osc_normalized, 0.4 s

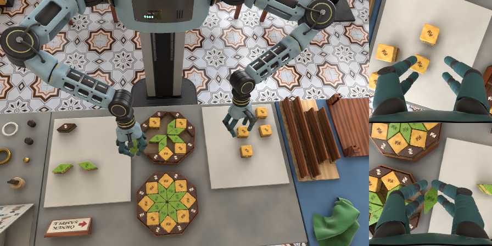R 499 -126 852, 38 8 -92, 20 -98 0, 6, tips 19 -13 128, 19 9 127, -19 21 131, -19 -20 131. L 426 280 840, 37 12 -92, 32 -95 0, 50, tips 19 33 131, 19 -33 131, -19 -33 131, -19 33 131. Base. Camera 823 -18 1808, -40 8 -91, 7 100 6

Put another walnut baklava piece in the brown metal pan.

[-0.349, 0.421, -0.019, 0.004, 0.002, 0.426, 0.90, 0.000, 0.000, 0.000, 0.000, 0.000, 0.000, 0.000, 0.000, 0.000, 0.000, 0.000, 0.000, 0.035, 0.428, -0.016, 0.004, -0.002, -0.219, 0.10, 0.000, 0.000, 0.000, 0.000, 0.000, 0.000, 0.000, 0.000, 0.000, 0.000, 0.000, 0.000, 0.000, 0.000, 0.000]
